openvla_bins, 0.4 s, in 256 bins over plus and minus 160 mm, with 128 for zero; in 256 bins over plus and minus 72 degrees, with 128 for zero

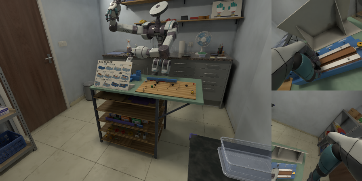R -248 -787 1526, 4 91 41, -62 34 -70, 119, tips 21 -14 152, 30 130 154, 6 130 155. L -89 -244 1715, 5 91 41, 14 -41 90, 15, tips 21 -40 153, 34 -75 155, 9 -77 154. Base. Camera 1395, -4 -91 -41

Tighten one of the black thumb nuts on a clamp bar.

128 128 128 128 128 128 255 128 128 128 128 128 128 128 128 128 129 128 127 130 162 143 0 128 128 128 128 130 127 127 129 128 128 128 128
